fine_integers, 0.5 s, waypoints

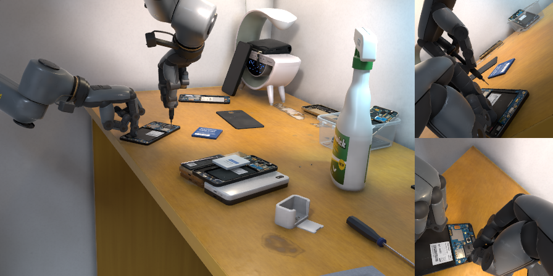R 542 -179 72, 1 -1 -100, 38 92 0, 0, tips 20 40 122, 24 54 124, 6 55 124, -14 43 56. L 465 -154 16, 46 -13 -88, -85 23 -48, 0, tips 23 -44 81, 23 -39 120, 6 -44 75, -13 -40 67. Base. Camera -174 -1048 377, 65 68 -32, 73 -68 4
54229,-17929,7216,6110,30725,-106,0,2030,4003,12234,2410,5372,12383,560,5513,12444,-1358,4308,5626,46491,-15411,1614,-16938,22092,-5717,0,2346,-4386,8066,2280,-3871,11957,560,-4371,7505,-1313,-4047,6662,0,0,0

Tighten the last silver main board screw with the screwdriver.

54049,-17847,7188,-10215,29647,55,0,2108,6150,11252,2311,4285,11897,560,4120,11655,-1350,4316,5628,46565,-15236,900,-16937,22106,-5582,0,2345,-4386,7993,2282,-3694,11870,560,-4357,7559,-1309,-4047,6651,1,-6,-1
